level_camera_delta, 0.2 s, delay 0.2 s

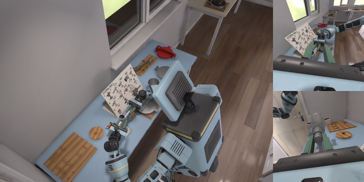R -81 1392 835, -55 1 -83, -83 1 55, 25. L -108 1187 645, 28 22 93, 90 26 -34, 31. Base. Camera 1561, -1 80 60, 100 1 0

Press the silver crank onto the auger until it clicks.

R500499499500500500475 L499500498500500500500 B500500501
